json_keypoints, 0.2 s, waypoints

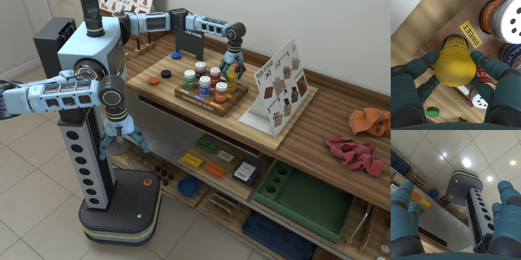R 240 -422 253, 0 0 -100, -95 -31 0, 112, tips 19 -66 131, 19 66 131, -19 66 131, -19 -66 131. L 586 208 146, 1 0 -100, -93 -36 -1, 40, tips 20 27 130, 19 -30 131, -19 -28 131, -19 25 130. Base. Camera 507 -1095 966, -5 74 -67, 100 9 2
{"right": {"points": [239.8, -422.6, 372.8, 302.6, -401.6, 253.0, 177.5, -442.8, 252.6], "thumb": [18.6, -65.9, 131.1], "index": [18.6, 65.9, 131.1], "middle": [-18.6, 65.8, 131.2], "ring": [-18.6, -65.8, 131.2]}, "left": {"points": [584.7, 207.8, 266.0, 557.9, 197.5, 145.7, 614.0, 219.1, 146.3], "thumb": [19.8, 26.5, 129.8], "index": [18.6, -29.7, 130.6], "middle": [-18.6, -27.9, 130.6], "ring": [-18.6, 25.5, 130.5]}, "base": [0.0, 0.0, 0.000]}

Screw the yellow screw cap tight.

{"right": {"points": [241.8, -421.9, 372.9, 304.4, -401.1, 253.0, 179.3, -442.4, 252.8], "thumb": [18.6, -65.8, 131.2], "index": [18.6, 65.7, 131.2], "middle": [-18.6, 65.7, 131.2], "ring": [-18.6, -65.7, 131.2]}, "left": {"points": [586.5, 209.6, 258.1, 563.9, 208.4, 138.0, 609.6, 210.3, 138.1], "thumb": [18.5, -1.0, 118.7], "index": [18.6, 14.2, 107.9], "middle": [-18.6, 15.5, 107.9], "ring": [-18.6, -17.2, 107.0]}, "base": [-0.2, 0.2, -0.001]}
